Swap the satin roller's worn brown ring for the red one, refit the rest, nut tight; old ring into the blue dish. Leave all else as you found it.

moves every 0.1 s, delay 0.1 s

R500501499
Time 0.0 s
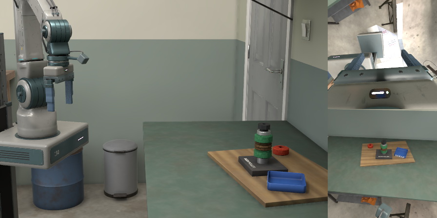C511 R418573616499600500475500403110e376478682

B500500506
B500500521
B500500540
B500500553
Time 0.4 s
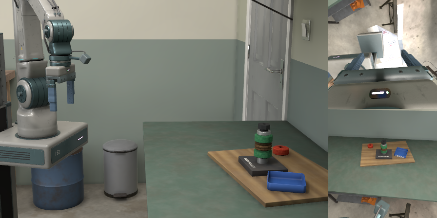C511 R421573619499600500480500402110e376478683

B500500552
B500500538
B501500518
B507500505
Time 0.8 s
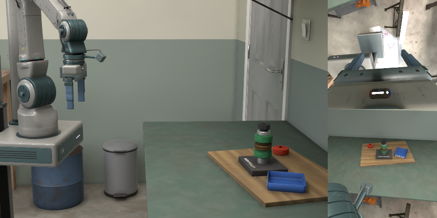C511 R429573626499600500492500400110e376478684

B518500503
B532500509
B545501516
B556501522
